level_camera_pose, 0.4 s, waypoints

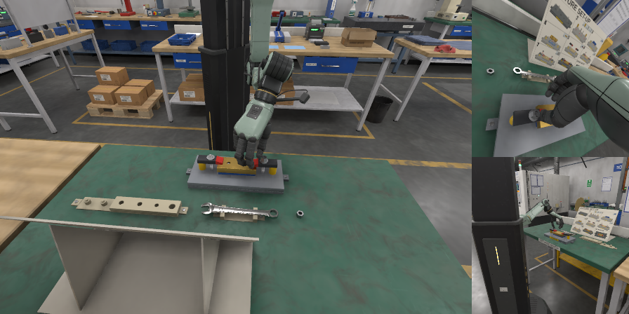R 55 418 523, 0 100 1, -61 0 -79, 35, tips 23 31 148, 31 85 150, 8 86 150, -13 48 79. Base. Camera 1367, 0 62 78, 100 0 0
R514605381500600501439500421035t500500500i500500500m500500500r500500500 B500500500

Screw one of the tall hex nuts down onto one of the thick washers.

R521600384500600501438500421045t502492501r500500499 B500500501
